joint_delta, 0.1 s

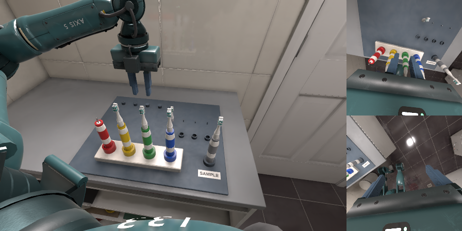R joints -19 137 37 103 -45 89 -145, 395 -271 341, 0 0 -100, 0 -100 0, 110. L joints 104 66 -86 111 -78 104 -113, 401 307 230, 0 0 -100, 34 -94 0, 28. Torso joints 351. Base. Head 29 42. Camera 103 40 485, 65 36 -67, 48 -88 0

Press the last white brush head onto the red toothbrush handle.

R500500500500500500500500 L466446474429458453473500 B500500500 E499500
